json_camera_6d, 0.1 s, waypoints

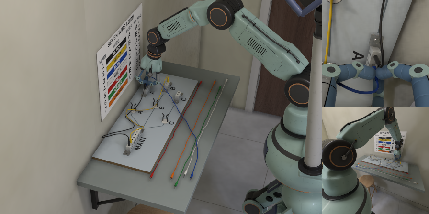R -62 -103 2105, -21 73 65, -80 -51 31, 3, tips 0 -9 130, 7 5 131, -6 9 133. Base. Camera 1254, 2 -79 -61
{"arm": {"position": [-0.062, -0.103, 2.105], "rotation": [-0.557, 0.452, -0.696, -0.802, -0.510, 0.310], "gripper": 0.003, "thumb": [0.000, -0.009, 0.130], "index": [0.007, 0.005, 0.131], "middle": [-0.006, 0.009, 0.133]}, "base": [0.000, 0.000, 0.000]}

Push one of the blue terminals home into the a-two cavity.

{"arm": {"position": [-0.062, -0.105, 2.103], "rotation": [-0.557, 0.449, -0.698, -0.801, -0.511, 0.311], "gripper": 0.006, "thumb": [0.000, 0.006, 0.120], "index": [-0.011, -0.007, 0.113], "middle": [0.013, -0.008, 0.112]}, "base": [0.000, 0.000, 0.000]}
